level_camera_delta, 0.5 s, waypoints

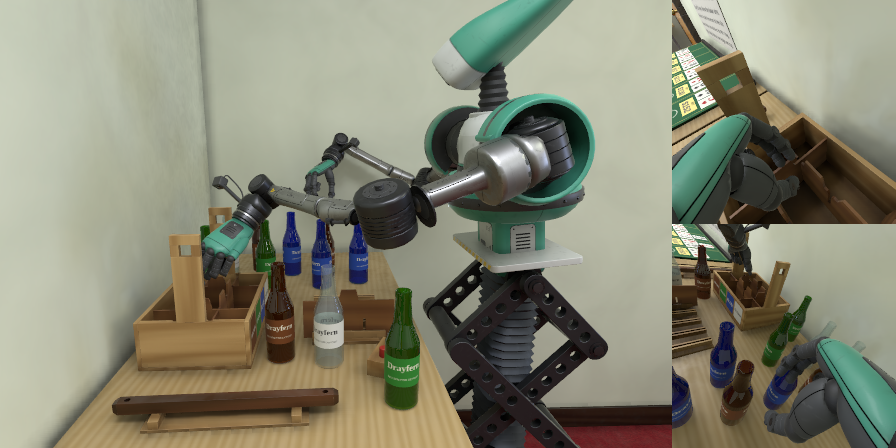R -44 223 1395, 9 95 -31, -79 -12 -60, 42, tips 15 18 124, 24 75 125, 6 75 125, -10 41 66, -22 39 60. L -279 302 876, -42 90 11, 30 3 95, 17, tips 15 -31 124, 24 -63 125, 6 -63 126, -10 -40 66, -22 -39 59. Base. Camera 1238, 0 21 98, 100 1 0

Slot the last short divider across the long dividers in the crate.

R500500500500500500501t500500500i500500500m500500500r500500500l501500500 L499470539492564485501t500500500i500501500m500501500r500500499l501500501 B500500500
